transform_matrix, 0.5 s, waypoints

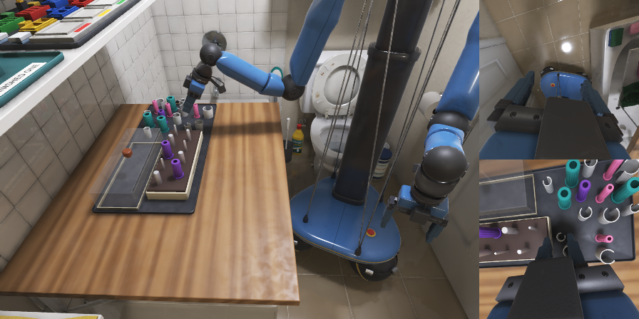R 327 -646 127, 25 -43 -87, -87 -49 -1, 32. L 510 150 55, 0 0 -100, 0 -100 0, 94. Camera 1078 -10 683, -66 -37 -66, -46 89 -4
right matrix: 0.418 -0.874 0.247 0.327 -0.760 -0.486 -0.432 -0.646 0.498 -0.007 -0.867 0.127; gripper: 0.032
left matrix: 1.000 0.000 0.000 0.510 0.000 -1.000 0.000 0.150 0.000 0.000 -1.000 0.055; gripper: 0.094

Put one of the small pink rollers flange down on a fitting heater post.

right matrix: 0.245 -0.959 0.140 0.220 -0.830 -0.282 -0.481 -0.698 0.500 0.002 -0.866 0.105
left matrix: 1.000 0.001 0.000 0.510 0.001 -1.000 0.000 0.150 0.000 0.000 -1.000 0.055
